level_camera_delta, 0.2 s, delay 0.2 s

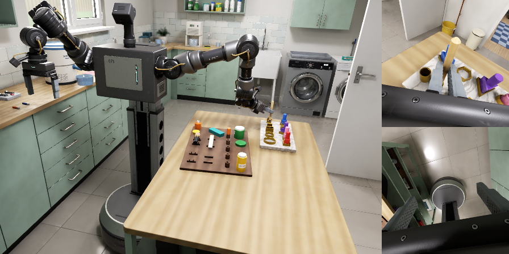R -561 341 1065, 0 100 0, -96 0 29, 110. L 476 552 1530, 87 42 26, 28 0 -96, 11. Base. Camera 665, 1 40 92, 100 -3 0

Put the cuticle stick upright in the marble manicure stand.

R500500500 L500528500500500500490 B500500500
